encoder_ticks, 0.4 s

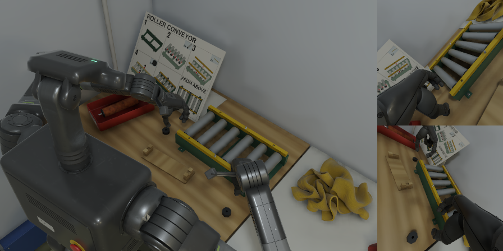R joints 13 57 -11 138 56 -79 18, 358 -234 103, 0 0 -100, 87 49 0, 42, tips 15 18 124, 24 75 125, 7 75 125, -10 40 66, -22 39 60. L joints 77 39 -81 114 50 -69 51, 477 72 103, 0 0 -100, -89 45 0, 42, tips 15 -18 124, 24 -75 126, 6 -75 126, -10 -41 66, -22 -39 59. Torso joints 276. Base. Camera -247 -435 1026, 58 36 -73, 54 -84 1
2200,2696,1928,3618,2683,1145,2255,42,15,18,124,24,75,125,7,75,125,-10,40,66,-22,39,60,2918,2495,1131,3341,2614,1263,2624,42,15,-18,124,24,-75,126,6,-75,126,-10,-41,66,-22,-39,59,276,0,0,2048

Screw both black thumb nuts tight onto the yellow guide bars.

2106,2775,2001,3610,2863,1246,2029,42,15,18,124,24,75,125,7,75,125,-10,40,65,-21,39,60,2914,2562,1138,3322,2701,1354,2464,42,15,-18,124,24,-76,126,6,-75,125,-10,-40,67,-21,-39,59,276,0,0,2048
